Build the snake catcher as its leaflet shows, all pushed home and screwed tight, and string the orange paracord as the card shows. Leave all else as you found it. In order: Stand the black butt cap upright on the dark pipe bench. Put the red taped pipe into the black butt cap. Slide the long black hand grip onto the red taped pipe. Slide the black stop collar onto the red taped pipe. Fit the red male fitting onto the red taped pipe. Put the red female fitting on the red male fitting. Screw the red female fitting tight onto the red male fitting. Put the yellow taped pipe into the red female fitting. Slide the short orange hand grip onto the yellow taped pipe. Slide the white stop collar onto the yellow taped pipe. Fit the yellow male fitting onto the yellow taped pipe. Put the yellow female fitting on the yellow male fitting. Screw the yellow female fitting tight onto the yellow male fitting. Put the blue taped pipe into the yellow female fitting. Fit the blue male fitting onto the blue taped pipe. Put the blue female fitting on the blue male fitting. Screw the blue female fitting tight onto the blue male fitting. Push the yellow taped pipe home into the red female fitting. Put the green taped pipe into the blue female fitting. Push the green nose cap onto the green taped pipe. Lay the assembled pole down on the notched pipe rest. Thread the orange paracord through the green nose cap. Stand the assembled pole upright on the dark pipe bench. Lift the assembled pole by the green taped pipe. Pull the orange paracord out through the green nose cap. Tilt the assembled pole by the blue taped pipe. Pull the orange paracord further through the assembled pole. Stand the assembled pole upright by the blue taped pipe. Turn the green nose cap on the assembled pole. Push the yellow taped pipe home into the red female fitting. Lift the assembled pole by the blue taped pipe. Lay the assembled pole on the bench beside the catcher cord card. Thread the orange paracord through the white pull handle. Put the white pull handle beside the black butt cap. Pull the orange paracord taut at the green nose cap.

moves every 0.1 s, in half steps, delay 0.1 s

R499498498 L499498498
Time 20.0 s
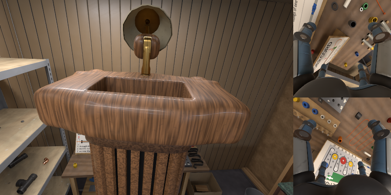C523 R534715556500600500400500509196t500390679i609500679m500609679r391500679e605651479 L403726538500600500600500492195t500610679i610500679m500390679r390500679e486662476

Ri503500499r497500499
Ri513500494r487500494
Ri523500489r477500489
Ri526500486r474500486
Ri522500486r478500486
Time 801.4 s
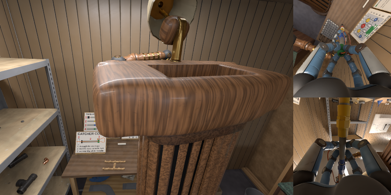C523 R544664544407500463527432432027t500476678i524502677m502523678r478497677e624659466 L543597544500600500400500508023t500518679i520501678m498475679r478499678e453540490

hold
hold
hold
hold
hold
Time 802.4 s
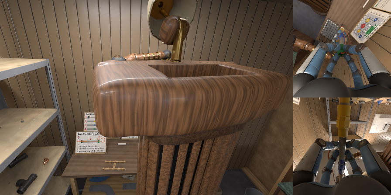C523 R544664544407500463527432432027t500476678i524502677m502523678r478497677e624659466 L542597544500600500400500508022t500517679i520501678m498475679r479498678e453540490

L498498496i473499483
hold
hold
hold
hold
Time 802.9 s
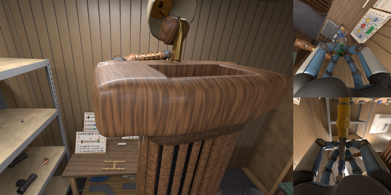C523 R544664544407500463527432432027t500477678i524502677m502523678r478497677e624659466 L543597544500600500400500508022t500517679i520502678m498476679r479498677e453540490

hold
L498496495
hold
hold
L498498495
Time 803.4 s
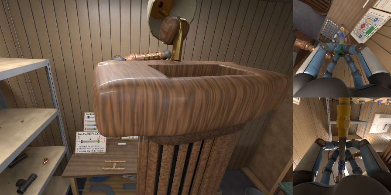C523 R544664544407500463527432432027t500477678i524502677m502523678r478497677e624659466 L543597544500600500400500508022t500517679i520502678m498476679r479498677e453540490

R500500496
R498502496 L498500495
R498502495 L498502496
L498506496
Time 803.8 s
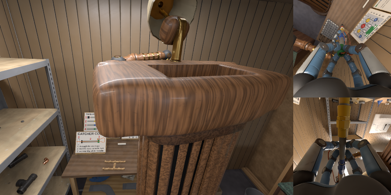C523 R544664544407499463527432432027t500477678i524503677m501523678r478498678e623659466 L542597544500600500400500508022t500517679i520502678m498476679r479498677e453540490

R498502496 L498510496t500479487i471498482m502532481r527502483
L498514496t500477485i468498479m502535478r530502480
L497518497t500474483i465498475m502538474r534502477
L497520497501502502500t500473482i463498474m502540473r535502476
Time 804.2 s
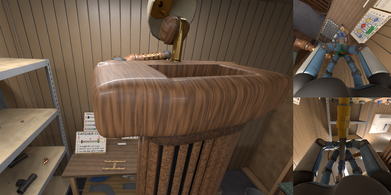C523 R544664544407500463527432432027t500477678i524503677m501524678r478498678e623659466 L543598543500600500400500508021t500517678i520502678m498476679r479498677e453541490

L497522497
L497526497500500500500m502540473
L497528497
hold
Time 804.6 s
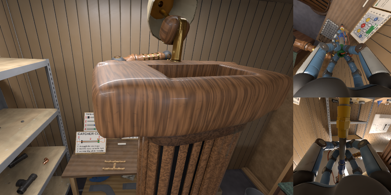C523 R544664544407500463527432432027t500477678i524503677m501524678r478498677e623659466 L543599543501600501400500508021t500516678i519502677m498476679r480498677e453542491

hold
L497528499
hold
L497528497
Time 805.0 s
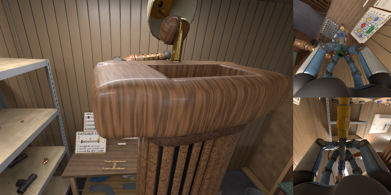C523 R544664544407500463527432432027t500477678i524503677m501524678r478498677e623659466 L543599543501600501400501508021t500516678i519502677m498476679r480498677e453542491

R497498499
hold
hold
hold
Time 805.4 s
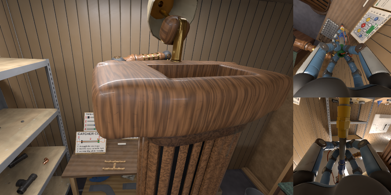C523 R544664544407500463527432432027t500477678i524503677m501524678r478498677e623659466 L543599543501600501400501508021t500516678i519502677m498476679r480498677e453542491

hold
hold
Rt501507496m497489495r510504495
L497530497
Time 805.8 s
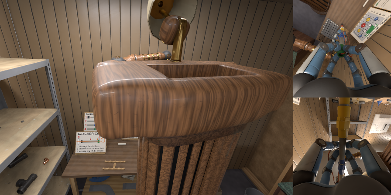C523 R544664544407500463527432432027t500477678i524503677m501524678r478498677e623659466 L543599544501600501400501508021t500516678i519502677m498476679r480498677e453542491

L497532497
L497534497
L497536497
R497500499 L497538497e504516505
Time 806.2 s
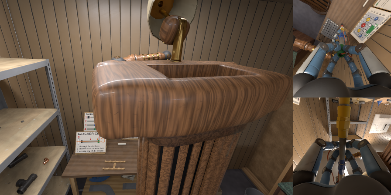C523 R544664544407500463527432432027t500477677i524503677m502523678r478498677e623659466 L543599544501600501400501508021t500516678i519502677m498476678r480498677e453542491

L497540497e501512502
Le502518504
hold
R498500501 L497500499
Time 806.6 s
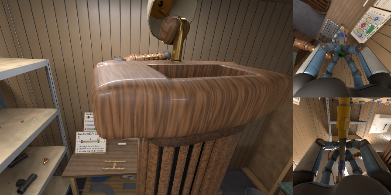C523 R544664544407500463527432432027t500477677i524503677m502523678r478498677e623659466 L543599543501600501400501508021t500516678i519502677m498476678r480498677e453541490

hold
hold
hold
hold
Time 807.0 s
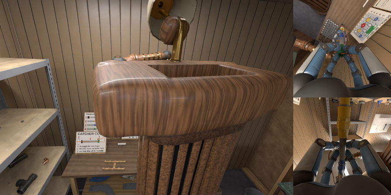C523 R544665545407499463527432432027t500477677i524503677m502524678r478498677e623659466 L543598544500600500400500508021t500516678i519502677m498476679r479498677e453541490

hold
Rt500506497i489497495m498488494r510502495
hold
L497504497
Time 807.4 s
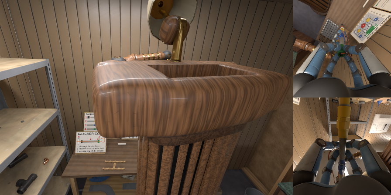C523 R544664544407499463527432432027t500477677i524503677m502524678r478498677e623659466 L543598543500600500400500508021t500516678i519502677m498476679r479498677e453541490

R498498496 L497502493
R498496496 L496498491
R498492496 L497496493
R500488496 L498492495t500476484i467498477m502537476r532502478
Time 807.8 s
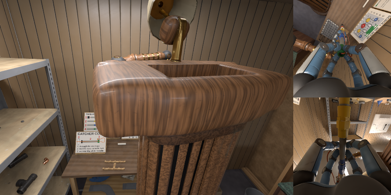C523 R544664544407500463527432432027t500477677i524503678m502523678r478497677e623659466 L542598543500600500400500508021t500516678i519502677m498476679r479498677e452541490

R500486496 L499488494t500481489i474498484m502530483r525502485
R500488496 L499488494
R498490496
L498494495
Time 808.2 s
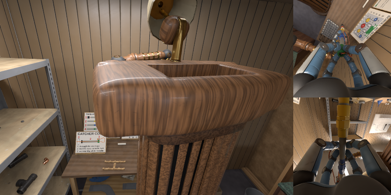C523 R544662544407500463527432432027t500477677i524503678m503523678r479497677e624659466 L543596543500600500400500508022t500517679i520502678m498476679r479498677e453540490

hold
hold
L498500496
hold
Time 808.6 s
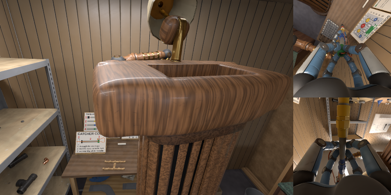C523 R544662544407500463527432432027t500477677i524503678m503523678r479497677e624659466 L542596543500600500400500508022t500517679i520502678m498476679r479498677e453540490

hold
R499496494
hold
R499498494
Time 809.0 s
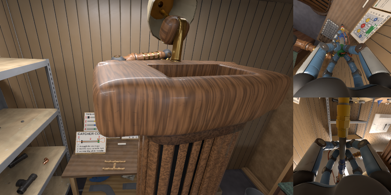C523 R544662544407500463527432432027t500477677i524503678m503523678r479497677e624659466 L543596543500600500400500508022t500517679i520502678m498476679r479498677e453540490

hold
hold
hold
hold
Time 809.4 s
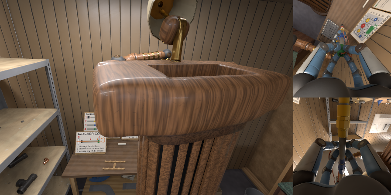C523 R544662544407500463527432432027t500477677i524503678m503523678r479497677e623659465 L543596543500600500400500508022t500517679i520502678m498476679r479498677e453540490

L497498497
R498498495498500501500
R496498495 L495498498498500501500
R496496495 L495496498
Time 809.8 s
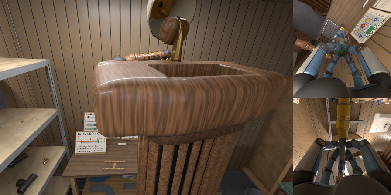C523 R544662544407499463527431433027t500477677i524503678m503523678r479497677e623659465 L542596543500600500400500508022t500517679i520502678m498476679r479498677e453540490

R498494496 L497494497e506496499
R498490496 L498492495e506494499
R498486496 L498488495e506496499
R499484494 L498484495e509496500
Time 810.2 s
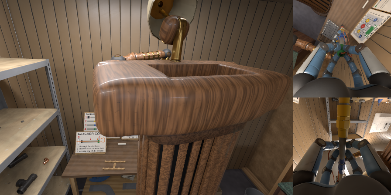C523 R543661544407499463527431433026t500477677i524503678m503523678r479497677e623659465 L542595544500600499400500508022t500517679i520502678m498476679r479498677e453539490

R499484494 L498484495e509498500
R498484496 L498484495e508494499
R498484496 L498484496e508496499
R498486496 L498486496
